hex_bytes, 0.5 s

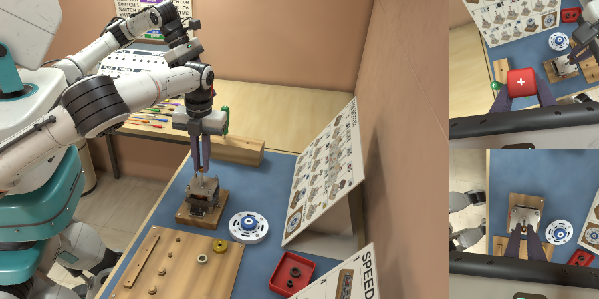R -66 559 759, -1 100 0, 96 0 -27, 14. L -54 440 950, 45 87 -21, -42 0 -91, 42. Camera 716, 0 55 83, 100 0 0

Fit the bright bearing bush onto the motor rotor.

807807A48800800800FFF800800800800800800C05
